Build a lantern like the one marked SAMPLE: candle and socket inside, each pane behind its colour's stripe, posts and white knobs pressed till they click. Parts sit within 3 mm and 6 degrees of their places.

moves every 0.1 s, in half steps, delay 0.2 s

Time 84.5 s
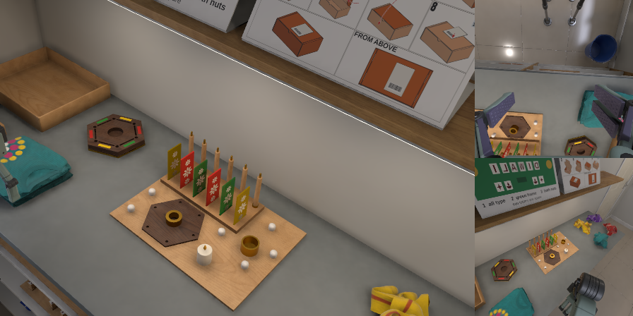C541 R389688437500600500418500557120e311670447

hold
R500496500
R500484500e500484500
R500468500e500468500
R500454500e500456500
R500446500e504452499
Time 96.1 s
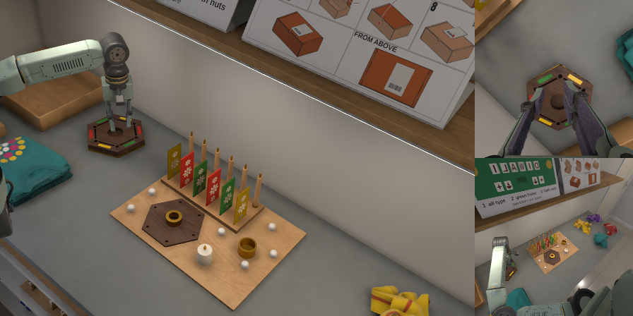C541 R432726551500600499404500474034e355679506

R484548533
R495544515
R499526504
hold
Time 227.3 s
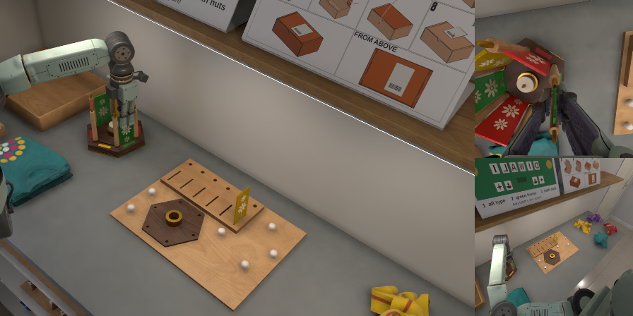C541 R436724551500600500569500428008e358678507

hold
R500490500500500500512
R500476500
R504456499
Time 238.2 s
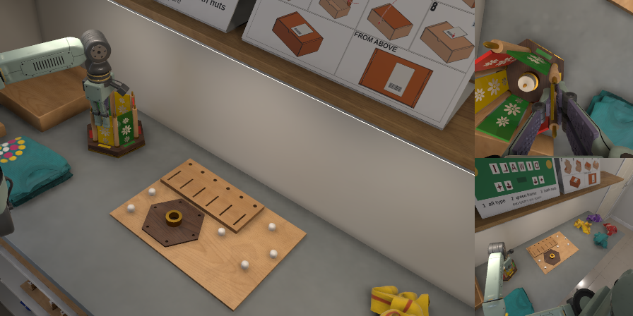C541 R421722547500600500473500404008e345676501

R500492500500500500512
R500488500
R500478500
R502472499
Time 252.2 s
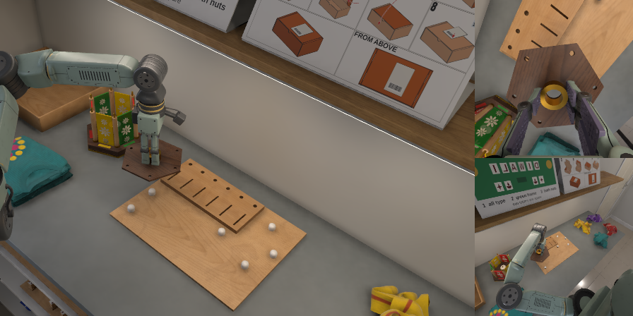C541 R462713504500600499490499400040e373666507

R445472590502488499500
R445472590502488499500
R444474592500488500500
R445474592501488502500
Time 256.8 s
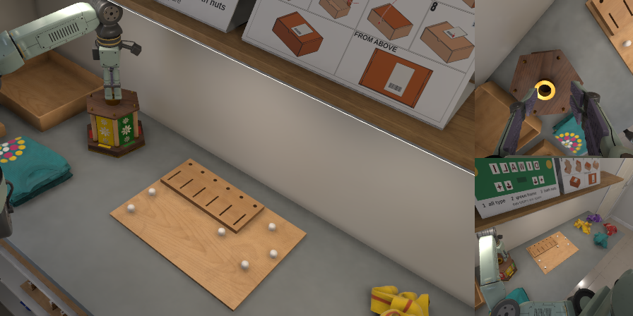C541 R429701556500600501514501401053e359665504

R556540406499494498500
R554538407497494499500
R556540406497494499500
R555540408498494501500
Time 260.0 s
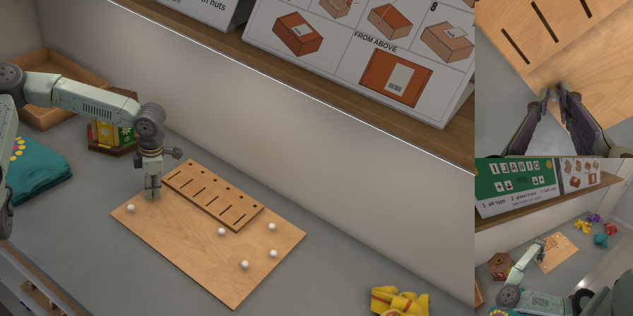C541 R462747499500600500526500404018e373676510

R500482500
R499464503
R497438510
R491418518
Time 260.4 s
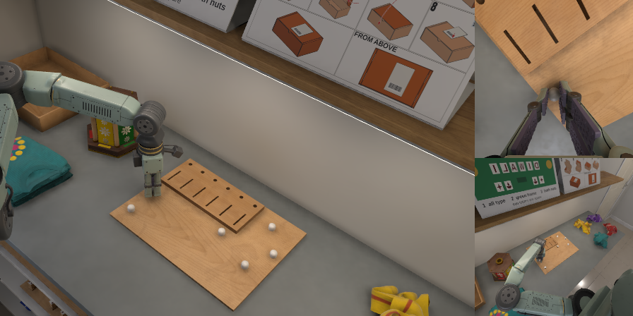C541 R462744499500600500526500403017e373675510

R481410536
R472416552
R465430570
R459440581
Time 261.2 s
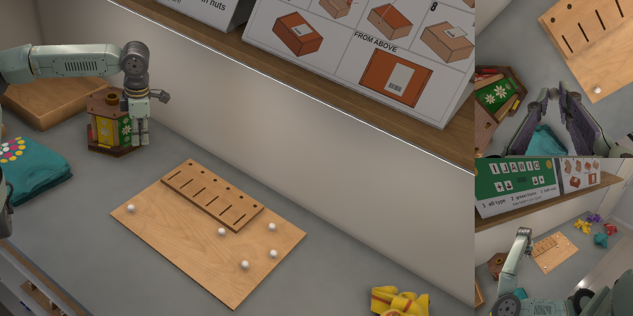C541 R451715522500600499526499404017e363665505

R454468593
R453468595
R452470593
R452470593
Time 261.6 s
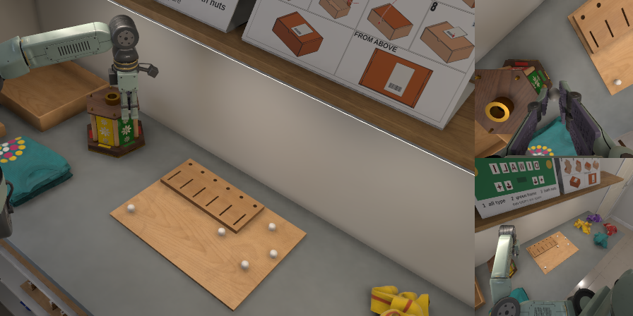C541 R441708542500600499526499404017e361665504

R453468595
R454472591
R454480591
R458494585
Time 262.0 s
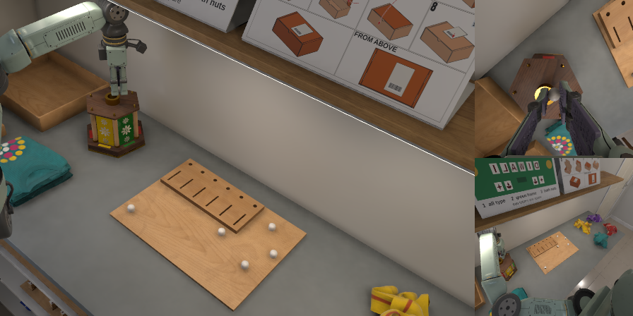C541 R430701561500600499526499404017e364664505

R468518566
R480540545
R490548527
R498540511
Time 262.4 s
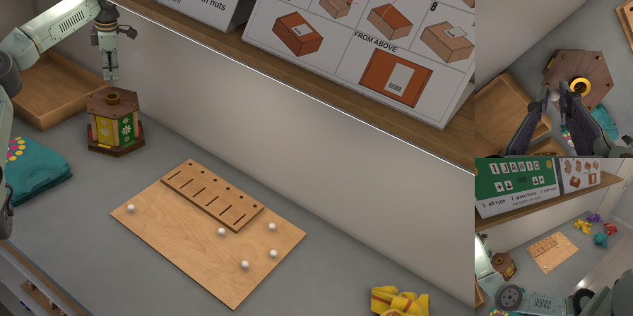C541 R422702577500600499526499404017e372665507

R499522503
R500508500
hold
hold
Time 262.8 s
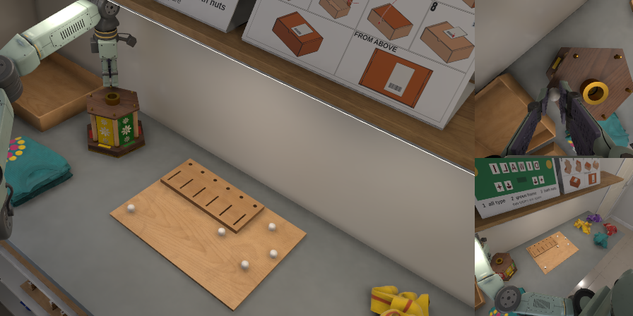C541 R421709580500600500526500404017e371669508

R500504500
R498508501
R498512501
R500512500
R500512500
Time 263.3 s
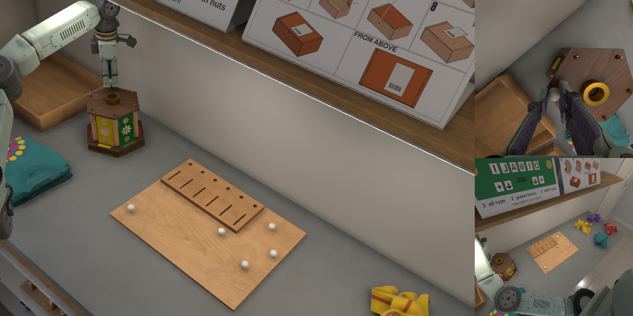C541 R421710580500600500526500404017e370670508

R500514500
R500516500
R501514502
R501516502
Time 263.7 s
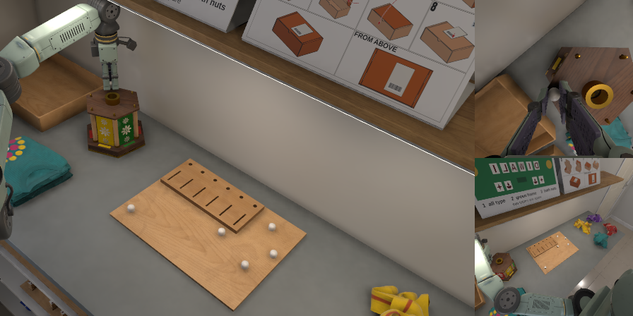C541 R421712579500600500526500404017e370671508

R501520502
hold
hold
R501518502
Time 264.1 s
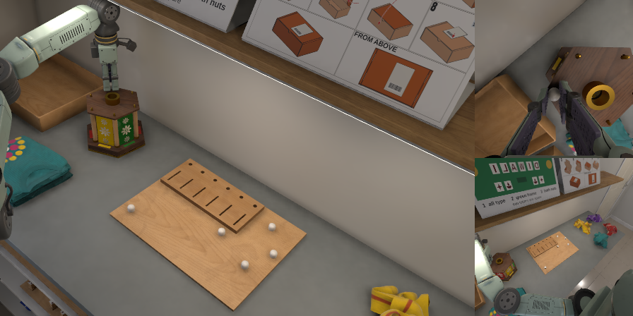C541 R421713579500600500526500404017e369671508

hold
R501516502
R501510502
R501502502500500500512
R501500502
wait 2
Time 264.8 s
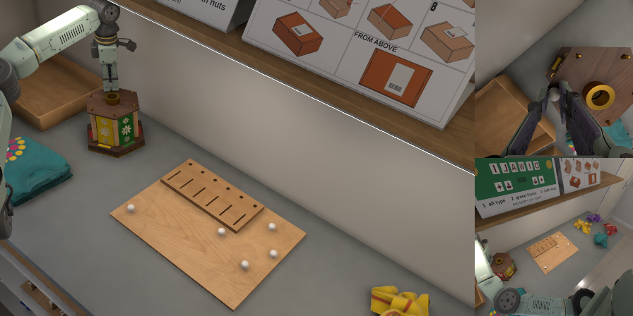C541 R421713579500600500526500404018e369671508

R500498500
R500484500
R502466499
R504444492500498500500
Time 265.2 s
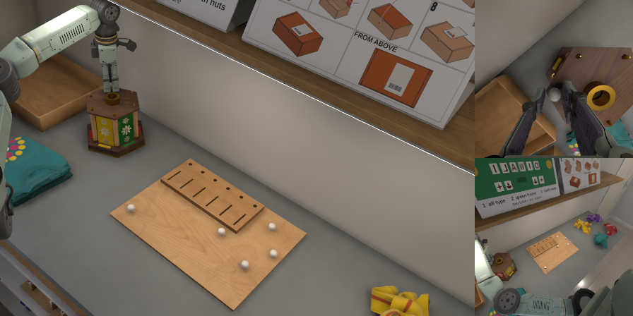C541 R421713580500600500526500404030e369671508

R504430482500498500506
R510440462500498500500
R516460443
R524488424498496501500
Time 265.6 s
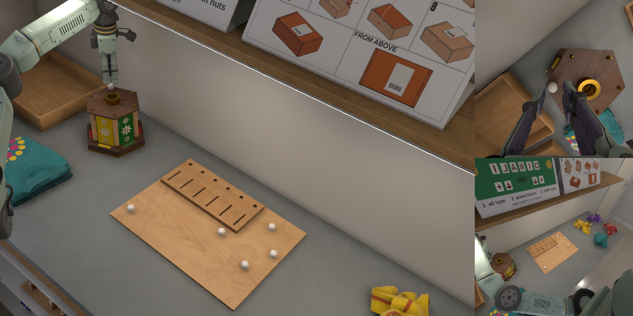C541 R422702578500600500527500404030e371666507

R529508407498496501500
R528524401498496501500
R528532399497494499500
R528536401497494499500
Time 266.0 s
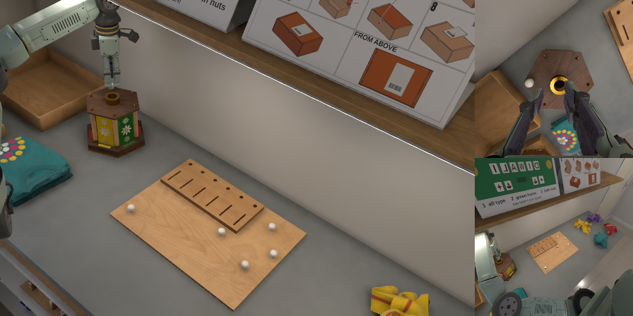C541 R426698563500600501529501404036e363662504

R530538400497494499500
R530536400
R530536398497496499500
R530536398498494501500
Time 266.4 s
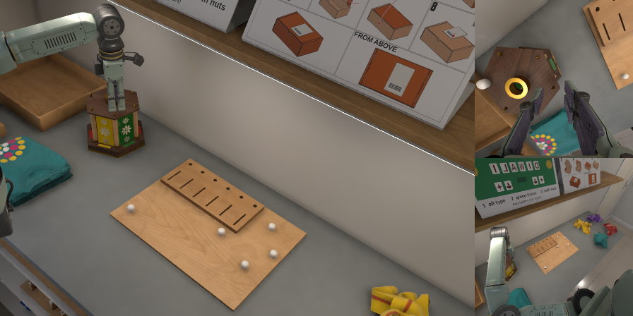C541 R433705542500600501533501406036e354663501

R530536400498494501500
R532536398497494499500
R530536400497494499500e508506506
R528536401e516524516
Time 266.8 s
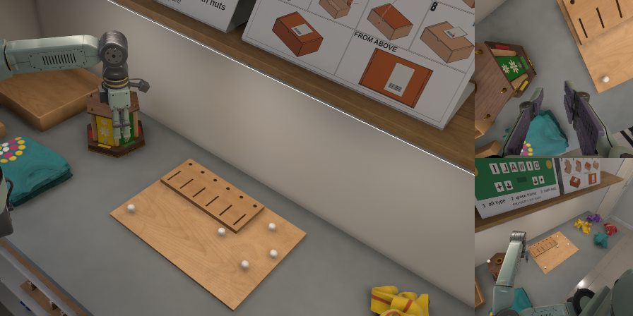C541 R439712521499600501536501407036e352662500

R530538400497496499500e525534523
R529544407e531526521
R527554414500496500500e536512517
R521568429500496500500e533514516
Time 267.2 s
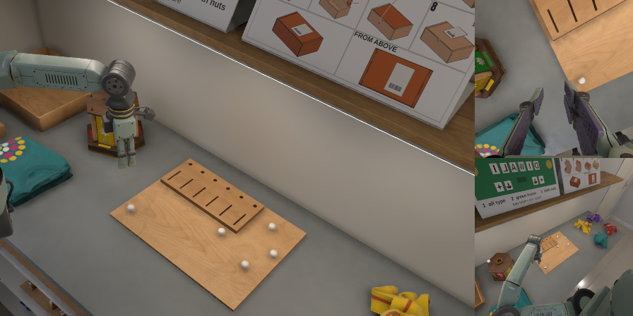C541 R445720500500600500540501408036e355665502

R517576445497496499500
R508564469
R502544489
R501524497
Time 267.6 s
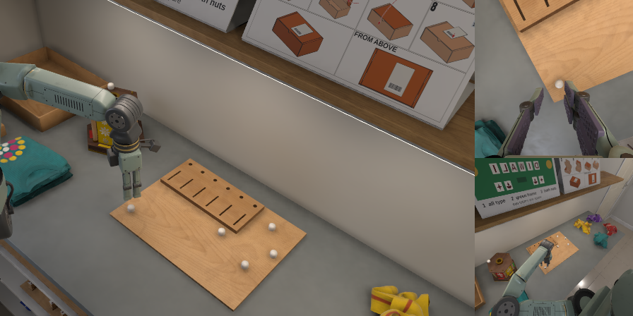C541 R450734484500600501542501409036e363669506

R500508500500500500500
hold
hold
hold
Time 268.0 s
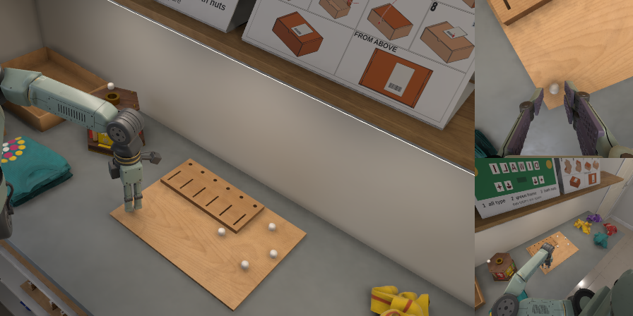C541 R450740483500600500543500410036e364671507

R500514500
R499526498
R499532498
R500530500
R500520500
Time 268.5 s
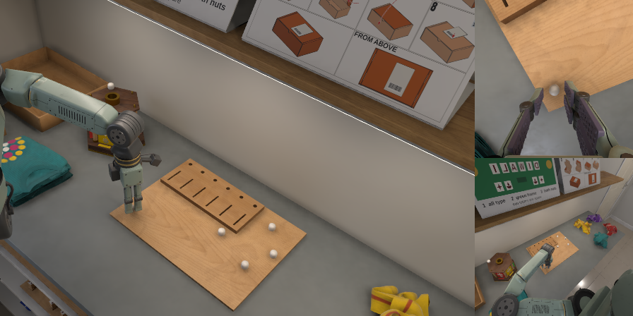C541 R450743483500600500543500410036e364672507

hold
hold
R500500500500500500472
R500500500
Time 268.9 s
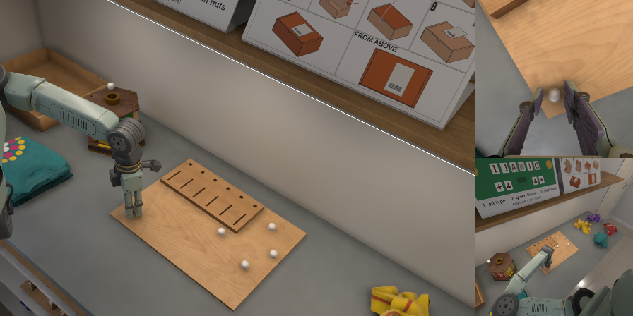C541 R450747483500600500543500410036e364674508

hold
hold
hold
hold
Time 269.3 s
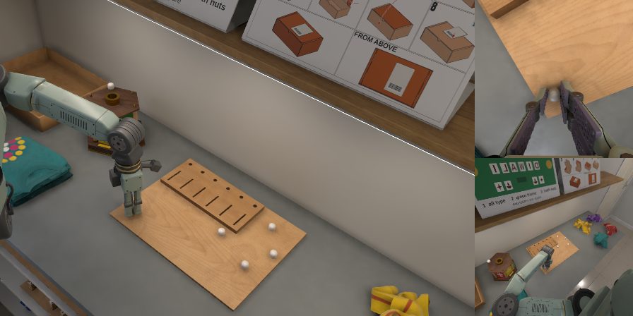C541 R450747483500600500543500410019e364674508

hold
hold
R500496500
R500484500
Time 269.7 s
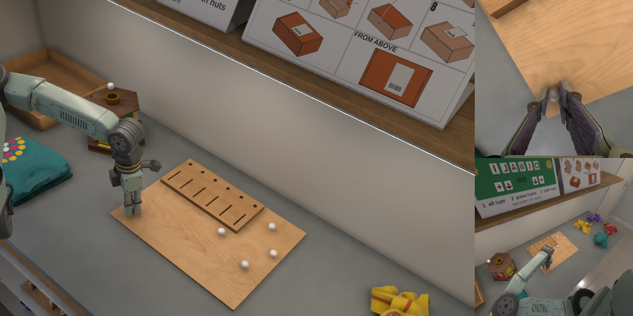C541 R450747483500600500543500410018e364674508

R499466503
R494438513
R486420526
R476414547
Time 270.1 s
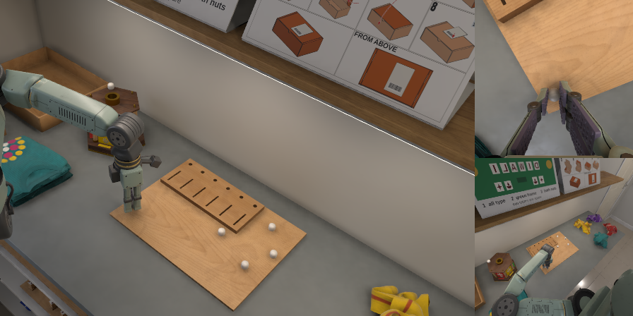C541 R450742483500600500543500410018e364672507

R468426565
R462438579
R457450587
R456462592
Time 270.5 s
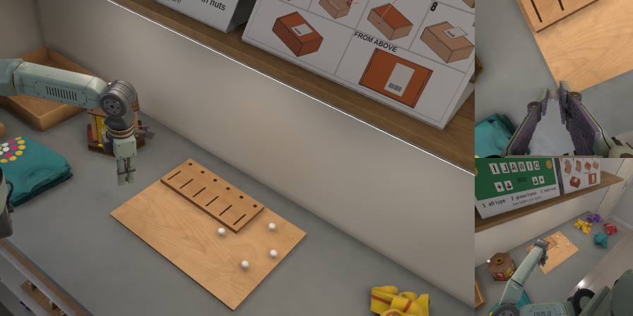C541 R445725494500600500543500410018e356667503

R454466597
R453468595
R453468595
R453468595
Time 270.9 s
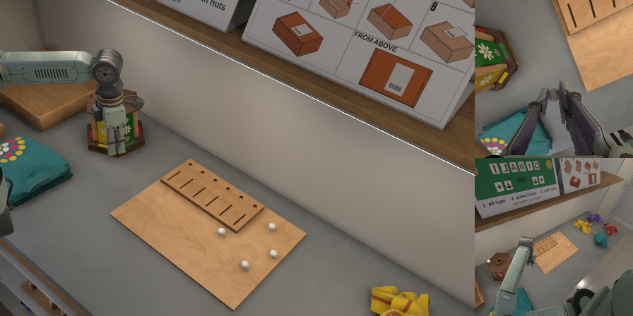C541 R435716513500600499543499410018e348667500

R453470595
R453470595
R453468595
R455468594
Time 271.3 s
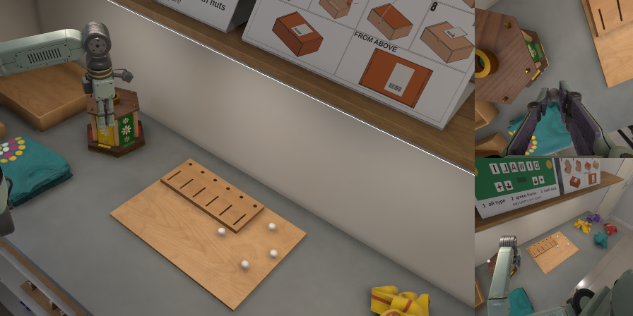C541 R425710533500600499543499410018e344668498

R455470594
R458476591
R457482589
R465504570
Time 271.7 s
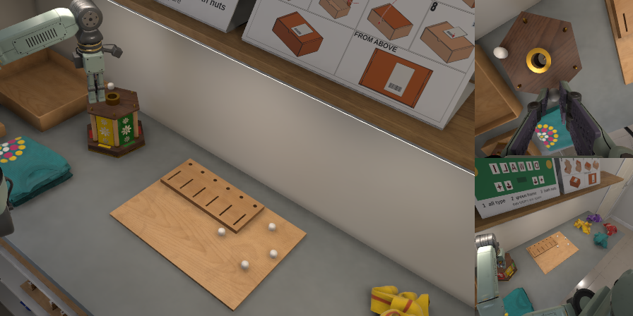C541 R415703553500600499543499410018e347667499

R475524549
R487538528
R498538513
R501524504
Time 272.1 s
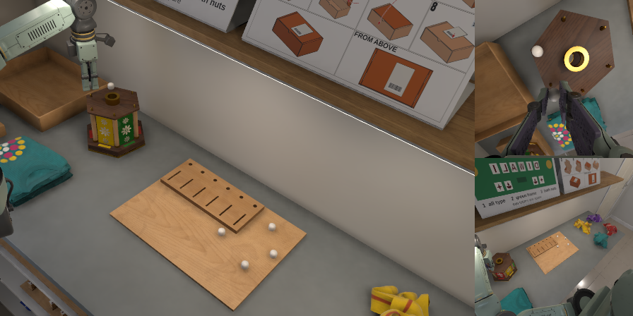C541 R408705566500600499543499410018e351668501

R500508500
hold
hold
R503506501
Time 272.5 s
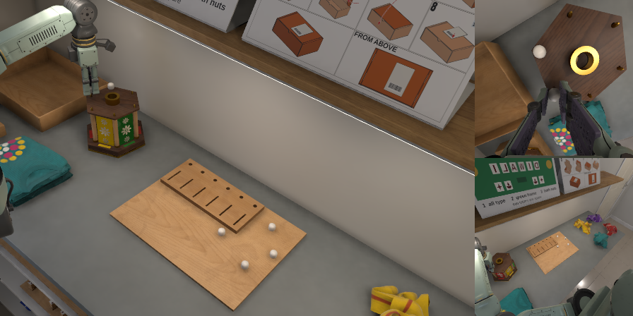C541 R408709567500600500543500410018e350670502

R503510501
R501512502
R500512500
R500512500
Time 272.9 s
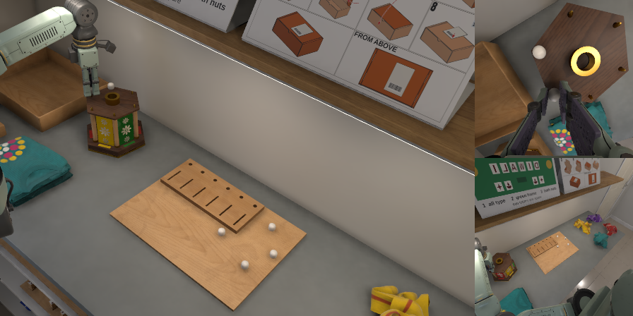C541 R409710567500600500543500410018e350671502

R500514500
R500514500
R500514500
R500518500
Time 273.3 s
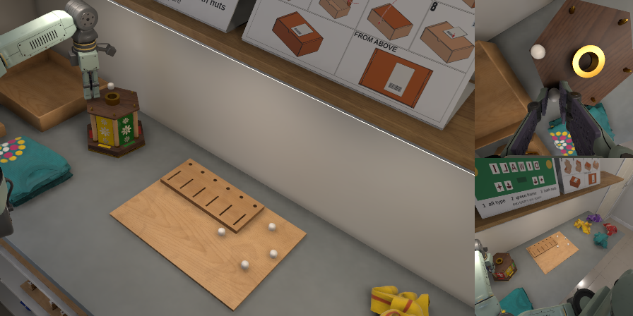C541 R408712567500600500543500410018e349672502

R500520500
R501520502
hold
hold
R501510502
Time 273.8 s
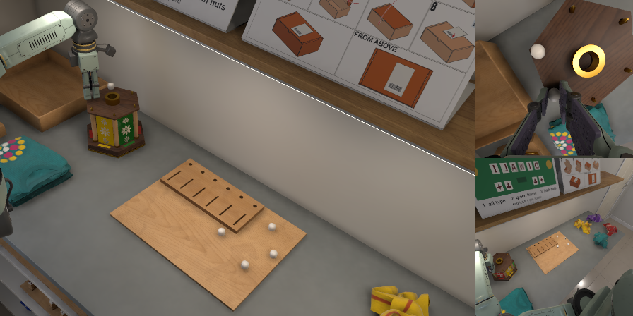C541 R408713567500600500543501410018e349672502

R501502502500500500512
hold
R500500500
hold
R500496500
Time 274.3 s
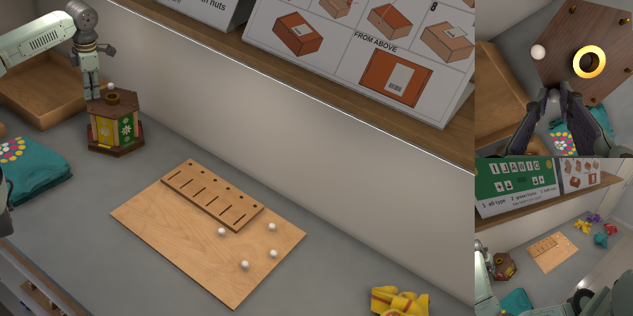C541 R409713567500600500543500410023e349672502

R500482500
R502462499
R508444493500498500500
R519438483500498500506
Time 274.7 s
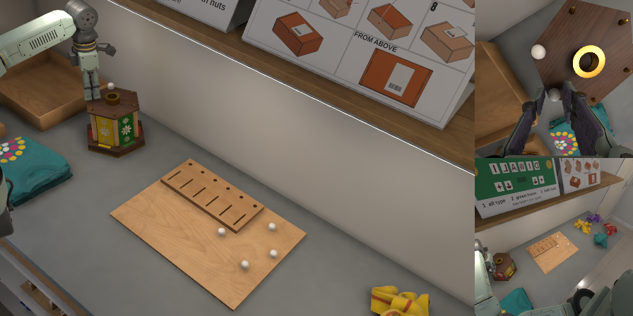C541 R408711567500600500543500410030e349672502

R538456463500498500500
R555482446
R570508433498498501500
R579524423498496501500e509510507
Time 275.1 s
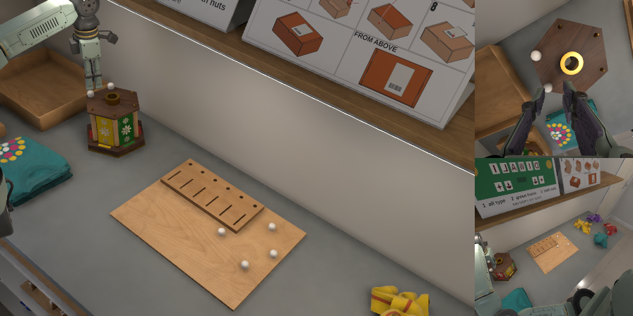C541 R413700563500600501544501410033e352666501

R582532420
R579532423499496498500
R582532420499496498500
R579532423499496498500
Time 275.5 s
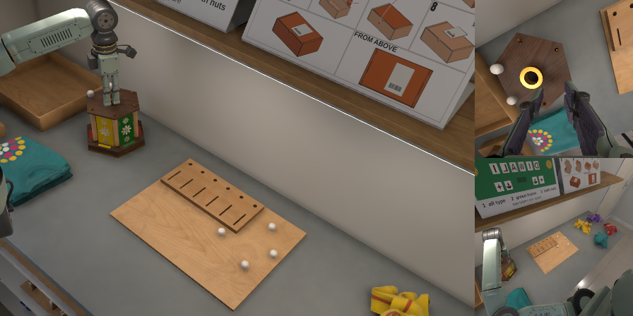C541 R428704548499600501546501411036e354666502

R581532423497496499500
R582534420498496501500
R580534421500496500500
R580532421499496498500
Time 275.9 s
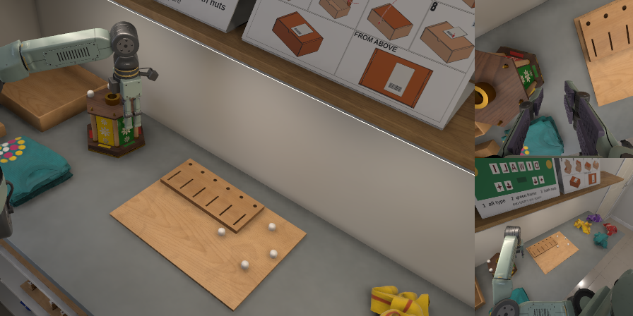C541 R446711531500600500548500412036e361667505

R581530423499496498500
R583532422499496498500
R582534420500496500500
R579532423500496500500
